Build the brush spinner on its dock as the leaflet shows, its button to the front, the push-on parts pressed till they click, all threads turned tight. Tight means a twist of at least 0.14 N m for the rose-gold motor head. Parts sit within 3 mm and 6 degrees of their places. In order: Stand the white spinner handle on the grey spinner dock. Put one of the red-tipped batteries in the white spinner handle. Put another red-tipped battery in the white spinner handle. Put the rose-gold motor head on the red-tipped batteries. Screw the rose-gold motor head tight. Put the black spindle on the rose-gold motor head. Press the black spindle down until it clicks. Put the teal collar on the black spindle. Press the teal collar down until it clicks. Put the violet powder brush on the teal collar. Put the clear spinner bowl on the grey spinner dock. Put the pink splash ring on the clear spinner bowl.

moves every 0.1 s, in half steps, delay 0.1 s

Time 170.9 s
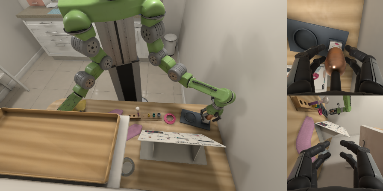C554 R420685323599508486506401486025t518479646i518521647m482521647r482479646e401650389 L605709349501600499599499485050t518533647i518467647m482467647r482533647e550652402

hold
hold
hold
hold
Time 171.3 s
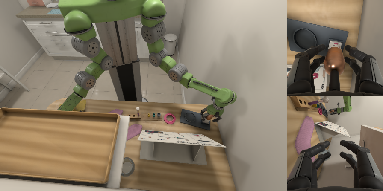C554 R421685322599509486507401486025t518479646i518521647m482521647r482479646e401650389 L605709348500600499599499486050t518533647i518467647m482467647r482533647e550651402

L498504504501500502500
L498498504
L497490502
L498468501
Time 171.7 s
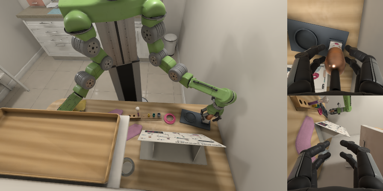C554 R421685322599509486507401486025t518479646i518521647m482521647r482479646e401650389 L605708349500600500599500486050t518533647i518467647m482467647r482533647e550651402

L500444500
L498422501
L497408502
L487404502500506500500
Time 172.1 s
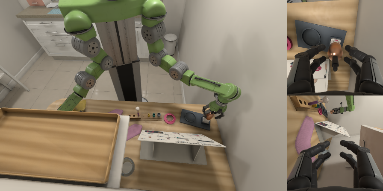C554 R421685322599509486507401486025t518479646i518521647m482521647r482479646e401650389 L605696349500600500599500486050t518533647i518467647m482467647r482533647e550647402

L471414504499512498500
L443438507498524497500
L417462511498536497500
L392490514496546498500e429516542
